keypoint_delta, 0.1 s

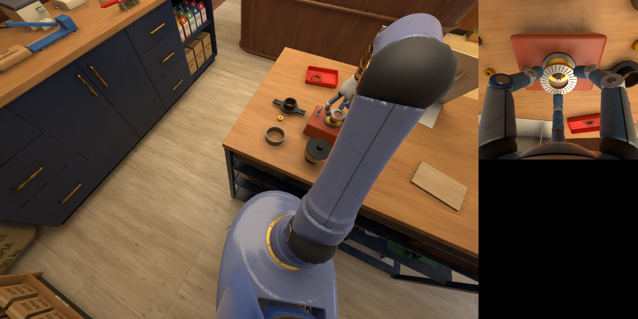R 378 502 467, 0 100 0, -49 0 87, 52, tips 0 -34 146, 30 17 146, -29 16 146. Base. Head 8 62. Camera 627, 0 88 47, 100 0 0

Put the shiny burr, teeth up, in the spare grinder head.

R500515499493501513507500488t500516495i479487492m518490493 B500500500 E499500
